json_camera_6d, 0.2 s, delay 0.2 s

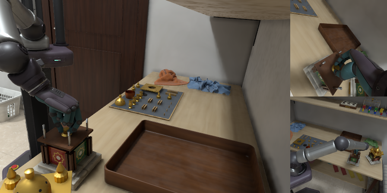R -232 94 613, -8 93 36, 99 3 14, 10, tips 15 32 125, 24 57 125, 6 57 125, -10 43 56, -22 42 51. Camera 472, 8 -93 -37
{"arm": {"position": [-0.232, 0.094, 0.613], "rotation": [-0.121, -0.370, 0.921, 0.990, 0.025, 0.141], "gripper": 0.010, "thumb": [0.015, 0.032, 0.125], "index": [0.024, 0.057, 0.125], "middle": [0.006, 0.057, 0.125], "ring": [-0.010, 0.043, 0.056], "little": [-0.022, 0.042, 0.051]}}

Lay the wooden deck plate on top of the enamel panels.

{"arm": {"position": [-0.233, 0.111, 0.619], "rotation": [-0.122, -0.369, 0.921, 0.990, 0.025, 0.141], "gripper": 0.000, "thumb": [0.014, 0.041, 0.122], "index": [0.023, 0.055, 0.124], "middle": [0.006, 0.051, 0.122], "ring": [-0.010, 0.043, 0.057], "little": [-0.022, 0.042, 0.051]}}
